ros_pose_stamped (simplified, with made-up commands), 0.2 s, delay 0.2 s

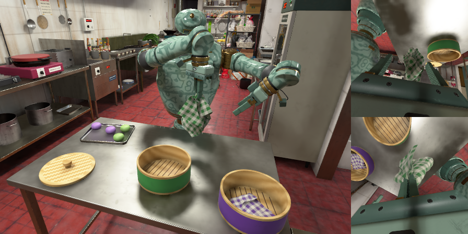R 555 25 285, 0 1 -100, -81 -59 -1, 3. L 574 190 241, -29 -61 -74, 91 -42 -1, 90. Base. Camera 1356 -50 554, -91 -2 -42, -2 100 1
right_pose: {position: {x: 0.5549, y: 0.0248, z: 0.2854}, orientation: {x: -0.892, y: 0.451, z: 0.001, w: 0.004}}
right_gripper: {position: 0.0027}
left_pose: {position: {x: 0.5740, y: 0.1905, z: 0.2414}, orientation: {x: 0.785, y: 0.501, z: -0.307, w: 0.193}}
left_gripper: {position: 0.0898}
base: {forward: 0.0000, left: 0.0000, turn_left: 0.000}

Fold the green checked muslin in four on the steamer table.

right_pose: {position: {x: 0.5546, y: 0.0248, z: 0.2853}, orientation: {x: -0.890, y: 0.455, z: 0.001, w: 0.004}}
right_gripper: {position: 0.0042}
